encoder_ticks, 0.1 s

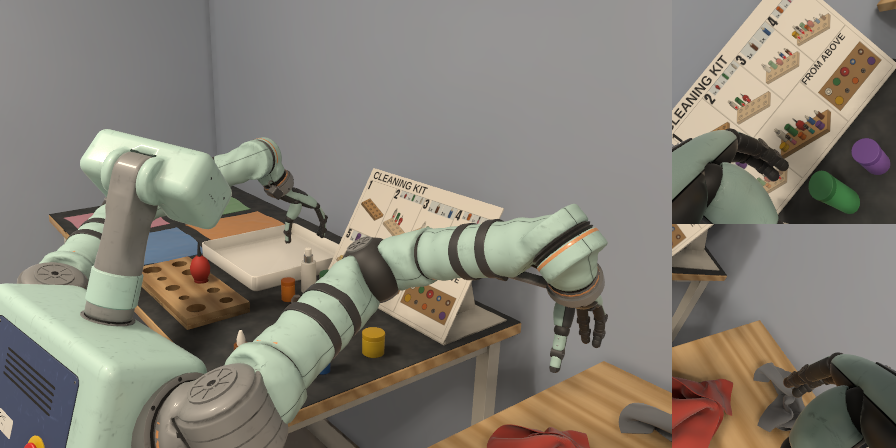R joints 126 13 84 102 -18 -138 -28, 527 -439 1032, 0 0 -100, 100 0 0, 81, tips 13 -10 103, 18 89 104, 3 90 105. L joints 103 67 -54 82 108 -91 51, 681 230 986, -1 0 -100, -96 27 1, 66, tips 13 0 104, 18 -79 105, 3 -79 105. Torso joints 106. Base. Camera -238 -751 1461, 68 66 -32, 70 -72 0
3476,2196,3001,3210,1844,476,1724,81,13,-10,103,18,89,104,3,90,105,3214,2808,1429,2980,3272,1009,2623,66,13,0,104,18,-79,105,3,-79,105,106,0,0,2048

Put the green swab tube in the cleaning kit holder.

3477,2196,3001,3210,1844,475,1724,81,13,-10,103,18,89,104,3,90,105,3203,2749,1425,2903,3224,1046,2579,66,13,0,104,18,-79,106,4,-79,105,106,0,0,2048
